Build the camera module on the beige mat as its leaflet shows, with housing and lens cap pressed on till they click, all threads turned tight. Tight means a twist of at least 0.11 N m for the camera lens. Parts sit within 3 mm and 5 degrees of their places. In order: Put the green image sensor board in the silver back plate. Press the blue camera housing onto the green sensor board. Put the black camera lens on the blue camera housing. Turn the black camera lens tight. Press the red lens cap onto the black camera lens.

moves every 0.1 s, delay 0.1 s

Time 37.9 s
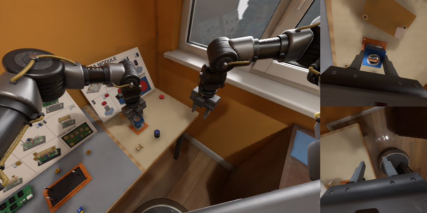C546 R546617347500600500571500430050e600527329 L468637352500600500567500574051e425543316

L501507498500501500500
L500510497
L500511498500501500500
L500510499
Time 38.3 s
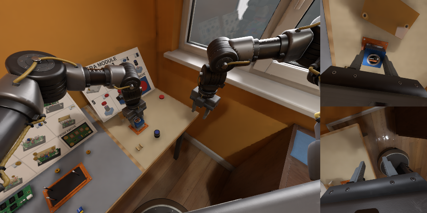C546 R546617347500600500571500430050e600527329 L469640351500600500568500573051e425545316

L500509499
L500507500
hold
hold
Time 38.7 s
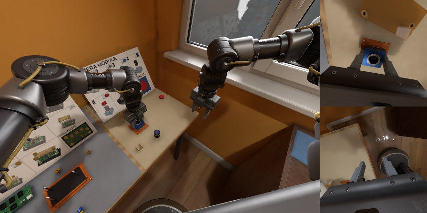C546 R546617347500600500571500430050e600527329 L469643351500600500568500573051e426547316

hold
L500504500
L500507500
L500511500
L500514500
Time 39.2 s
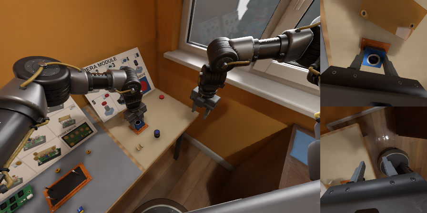C546 R546617347500600501571500430050e600527330 L469644352500600500568500573051e426548317

hold
hold
hold
L499506500
L499501500500500500518
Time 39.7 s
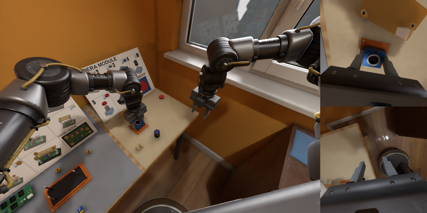C546 R546617347500600501571500430050e600527330 L469644352500600501568500573051e426548317

L499500500e499495500
hold
L500500499
hold
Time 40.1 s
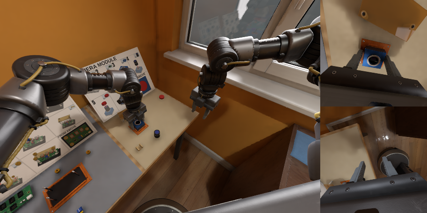C546 R546617347500600500571500430050e600527329 L468644351500600501568500573069e426547316

hold
R499500500500499500500 L500499500
R493502498500496500500e493493501 L500493500
R485504497500491500500e483490504 L500484500
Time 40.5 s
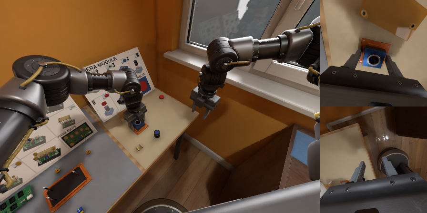C546 R545617347500600500573500432050e599526329 L469643351500600500568500573069e426546316

R474506494500483500500e474493508 L497473497499500500500
R463508492500476500500 L491465493
R454511490500470500500 L480465484
R448512490500466500500 L469470476
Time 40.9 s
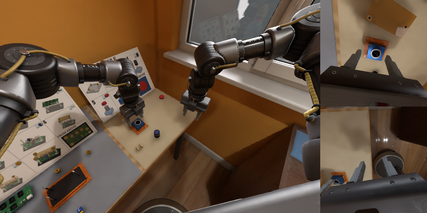C546 R531620344500600500591500458050e585525334 L465630348500600500568500573069e419537314

R446513489500465500500 L462477471
R446513488500465500500 L460480468
R446514488500465500500 L460482467
R449516489500467500500 L461482467e457481477
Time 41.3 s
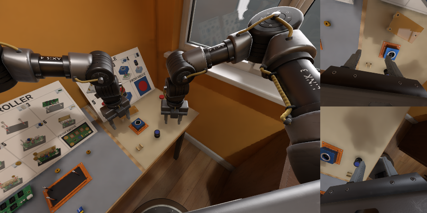C546 R509626339501600500600499508050e563529338 L449621335500600500568500573069e400530307

R458519491500473501500 L460483467e462473473
R470521494500480501500 L460482467e462474470
R485519497500489501500 L461483467e461482468
R495516499 L461483468
